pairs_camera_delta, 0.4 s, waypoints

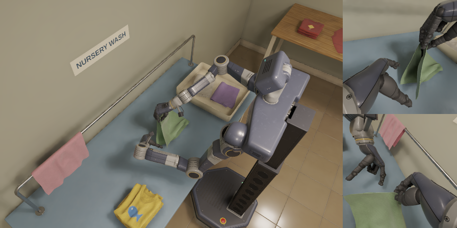R -73 35 1527, -20 62 76, -98 -4 -22, 0, tips 15 38 126, 25 50 126, 6 53 127, -10 43 56, -22 42 51. L -100 170 1525, 61 19 77, 62 49 -61, 96, tips 15 12 123, 24 -106 124, 7 -106 125, -10 -40 66, -22 -40 59. Base. Camera 2218, 3 -61 -79

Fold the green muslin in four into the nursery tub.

R: position x=+0 y=+0 z=+0 thumb thumb_x=+2 thumb_y=+20 thumb_z=-8 index index_x=-3 index_y=-8 index_z=-3 middle middle_x=-1 middle_y=-10 middle_z=-6 ring ring_x=-1 ring_y=+0 ring_z=+0 little little_x=+1 little_y=-1 little_z=+1 | L: position x=+26 y=-4 z=+26 rotation rx=+0.6 ry=+1.5 rz=-4.6 thumb thumb_x=+0 thumb_y=+0 thumb_z=+0 index index_x=+0 index_y=+0 index_z=+0 middle middle_x=+0 middle_y=+0 middle_z=+0 ring ring_x=+0 ring_y=+0 ring_z=+0 little little_x=+0 little_y=+0 little_z=+0 | base forward=+0 left=+0 turn_left=+0.0
